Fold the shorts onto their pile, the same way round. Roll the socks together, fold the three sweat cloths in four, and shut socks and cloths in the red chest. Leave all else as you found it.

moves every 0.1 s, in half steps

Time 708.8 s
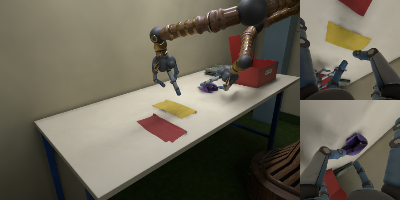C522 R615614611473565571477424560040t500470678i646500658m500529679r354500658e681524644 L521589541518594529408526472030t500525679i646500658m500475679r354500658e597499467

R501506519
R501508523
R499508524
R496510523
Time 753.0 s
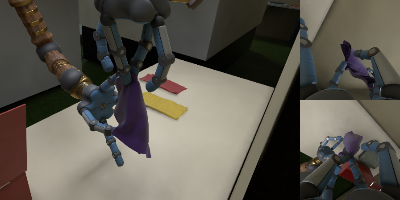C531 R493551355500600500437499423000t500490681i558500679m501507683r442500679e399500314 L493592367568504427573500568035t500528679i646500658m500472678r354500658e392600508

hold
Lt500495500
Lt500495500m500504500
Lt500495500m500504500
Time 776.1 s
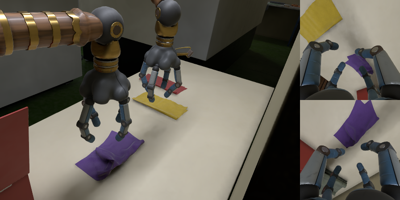C531 R477606382500600500583500445063t500465679i558500679m500548686r442500679e396527317 L517606443500600500592500460050t500535679i560500679m500465679r440500679e471472514

Rm500496498
Rm500495498
R496498500m500495498
Rm500495498 L498498500
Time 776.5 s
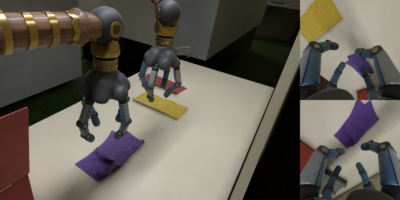C531 R477606383500600500583500445058t500465679i558500679m500543684r442500679e396527317 L517605443500600500592500460050t500535679i560500679m500465679r440500679e470472514

Rm500496498
Rm500496498
Rm500497498
Rm500497498
R490510501497500494500m500497498 L481510494497502494500e501514506
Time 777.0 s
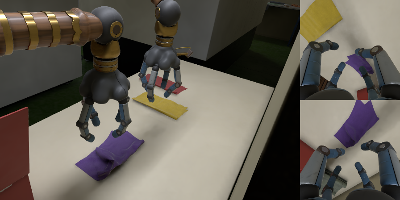C531 R477606383500600500583500445051t500465679i558500679m500537680r442500679e396527317 L517606443501600500592499460050t500535679i560500679m500465679r440500679e470472514

R480526502493500489500 L460524489495504489500e497530525
R474534503490500487500 L450532486492504487500e497532525
R474532503490500487500 L450532484492504485500e499522512
R474534503492500487500 L450534484492504485500
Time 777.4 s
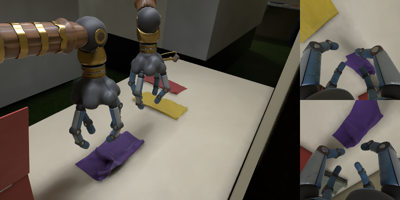C531 R472613383510599493583488445050t500465679i558500679m500535679r442500679e393530314 L507613440511599495590488457050t500535679i560500679m500465679r440500679e469476519

R476536503492500487500 L450534484492504485500
R476534503490500487500 L450534484492504487500e497552527
R474534503490500487500 L450534484492506487500e492576539
R477536507492500487500 L454536483492504487500
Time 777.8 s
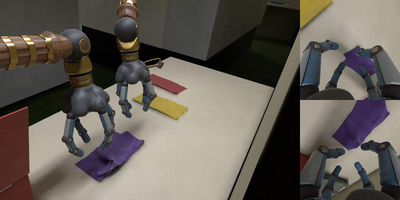C531 R468622384520597486581476446050t500465679i558500679m500535679r442500679e390535313 L497621436520597488586477455050t500535679i560500679m500465679r440500679e468486524

R481540508493500489500e497520506 L459538479492502487500
R483540508493500489500e499518508 L461540476495502489500
R483540508493500489500e497522510 L461542474495504489500
R481540508495500491500e495524511 L463540476495504489500
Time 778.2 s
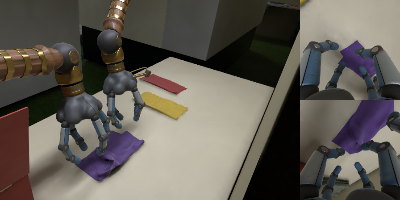C531 R465631386528594481578467448050t500465679i558500679m500535679r442500679e389539314 L489630431528594484583467455050t500535679i560500679m500465679r440500679e468500526

R481538510495498491500e495524513 L461538478495502489500
R487524508495498493500e497516510 L472526485497502492500
R492508503e501506506
L496500496500500498500
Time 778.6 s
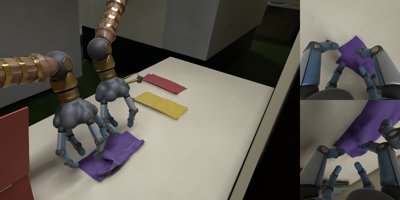C531 R463635387532593479577462449050t500465679i556500679m500535679r442500679e388543315 L485635428532593481581463454050t500535679i560500679m500465679r441500679e466510527

R498498500
L498496498
R498498502
R494506503 L496506500
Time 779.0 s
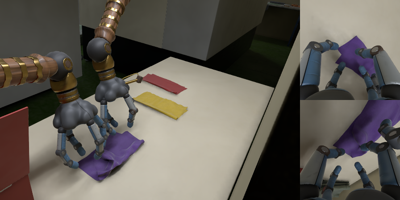C531 R463636386532593479577462449050t500465679i556501679m500535679r442500679e388543315 L485635428533593481581462454050t500535679i560500679m500465679r441500679e466511527

R492518503 L492520503
R490526501 L491526505
R490526501 L491526505
R492522501 L492522503
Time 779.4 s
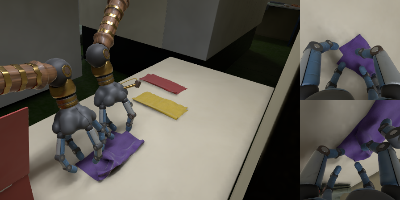C531 R461642387531593479578462449050t500465679i557500679m500535679r442500679e387546316 L484641429533593481581462454050t500535679i560500679m500465679r440500679e465516528

R494518501e503504508 L494516501e492528503
R496514498 L498514500e489530507
R498512498 L498512500e487532508
R498508498 L498508500e492522503
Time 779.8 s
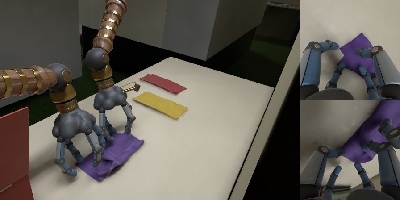C531 R461645387531593479578462449050t500465679i557500679m500535679r442500679e387547317 L484645429533593482581463454050t500535679i560500679m500465679r440500679e462522529

Le498508500
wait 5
R498500498
hold
hold
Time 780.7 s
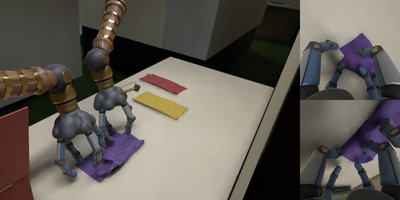C531 R461645387531593479578463449050t500466679i557500679m500535679r442500679e387547317 L484645429533593482581462455050t500535679i560500679m500465679r440500679e462523530

Rt500499501 L502498502
Rt500498501 L507498505
Rt500497501 L509498507
Rt500496501 L509498507
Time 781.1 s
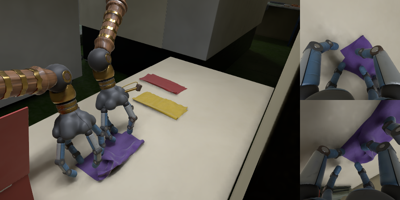C531 R461645387531593479578463449050t500466679i557500679m500535679r442500679e387547317 L486645430533593482581462454050t500535679i560500679m500465679r440500679e462522530

L509498507
R498500500t500496502 L509498507
Rt500496502 L509498507
L509498507
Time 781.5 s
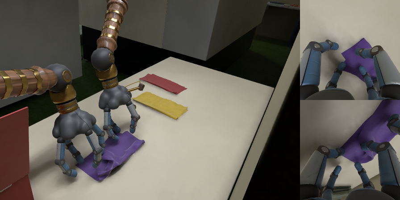C531 R461645387531593479578463449050t500465679i557500679m500535679r442500679e387547317 L488645432533593482581462455050t500535679i560500679m500465679r440500679e462521531

L513498505
L514498500
Rt500496501 L514498496
L514496496
